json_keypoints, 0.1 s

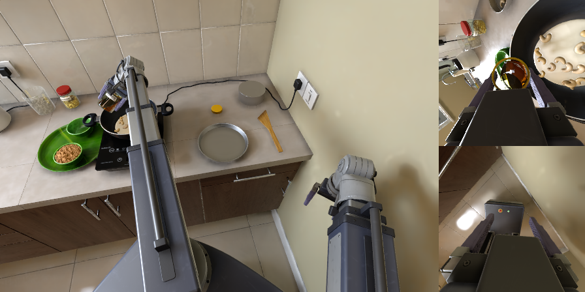R 446 -68 960, 0 0 -100, 0 -100 0, 80. L 382 842 1020, -32 58 -75, 22 -72 -66, 67. Camera 23 44 1653, 52 34 -78, 55 -83 0
{"right": {"points": [446.4, -67.5, 1080.2, 446.2, -17.6, 960.2, 446.2, -117.6, 960.3]}, "left": {"points": [420.6, 771.9, 1109.3, 391.8, 810.8, 991.3, 372.7, 873.1, 1048.3]}}

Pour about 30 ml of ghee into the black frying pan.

{"right": {"points": [446.2, -67.8, 1080.3, 446.2, -17.8, 960.3, 446.2, -117.8, 960.3]}, "left": {"points": [420.7, 771.8, 1109.8, 385.0, 812.1, 995.9, 379.1, 871.2, 1044.5]}}
